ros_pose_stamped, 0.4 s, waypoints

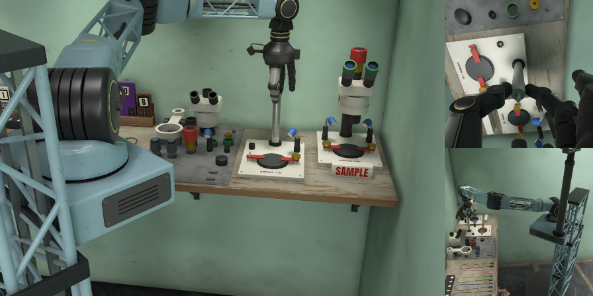R 869 234 191, 0 0 -100, 88 47 0, 18, tips 0 -23 176, 30 96 176, 0 19 178, -30 96 176. Base. Camera -305 -753 717, 62 66 -43, 73 -69 -1
pose: {position: {x: 0.8693, y: 0.2338, z: 0.1907}, orientation: {x: -0.514, y: -0.858, z: -0.002, w: 0.001}}
gripper: {position: 0.0179}
thumb: {thumb_x: 0.0000, thumb_y: -0.0226, thumb_z: 0.1756}
index: {index_x: 0.0303, index_y: 0.0955, index_z: 0.1763}
middle: {middle_x: 0.0000, middle_y: 0.0186, middle_z: 0.1776}
ring: {ring_x: -0.0303, ring_y: 0.0957, ring_z: 0.1762}
base: {forward: 0.0000, left: 0.0000, turn_left: 0.000}

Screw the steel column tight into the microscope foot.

pose: {position: {x: 0.8709, y: 0.2324, z: 0.1914}, orientation: {x: -0.659, y: -0.752, z: -0.003, w: 0.002}}
gripper: {position: 0.0029}
thumb: {thumb_x: 0.0000, thumb_y: -0.0012, thumb_z: 0.1667}
index: {index_x: 0.0303, index_y: 0.0954, index_z: 0.1764}
middle: {middle_x: 0.0000, middle_y: -0.0111, middle_z: 0.1630}
ring: {ring_x: -0.0303, ring_y: 0.0953, ring_z: 0.1763}
base: {forward: 0.0002, left: 0.0000, turn_left: 0.000}
